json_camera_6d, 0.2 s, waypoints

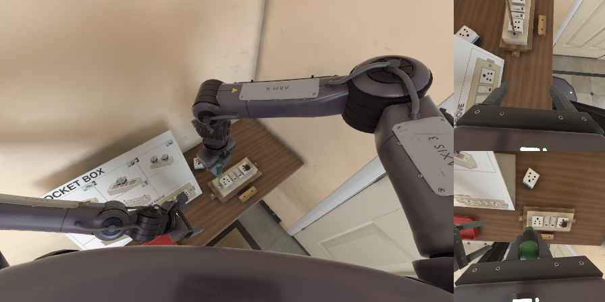R -30 53 649, 0 55 84, 70 -60 39, 29. L -119 228 668, 39 23 89, 61 66 -44, 88. Base. Head 4 57. Camera 776, 0 -55 -84
{"right": {"position": [-0.030, 0.053, 0.649], "rotation": [-0.715, -0.585, 0.383, 0.699, -0.598, 0.391], "gripper": 0.029}, "left": {"position": [-0.119, 0.228, 0.668], "rotation": [0.693, -0.711, -0.117, 0.608, 0.664, -0.435], "gripper": 0.088}, "base": [0.000, 0.000, 0.000], "head": [0.070, 0.987]}

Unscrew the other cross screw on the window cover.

{"right": {"position": [-0.029, 0.054, 0.650], "rotation": [-0.949, -0.266, 0.168, 0.315, -0.794, 0.520], "gripper": 0.000}, "left": {"position": [-0.120, 0.228, 0.668], "rotation": [0.693, -0.712, -0.117, 0.608, 0.664, -0.435], "gripper": 0.088}, "base": [0.000, 0.000, 0.000], "head": [0.069, 0.987]}
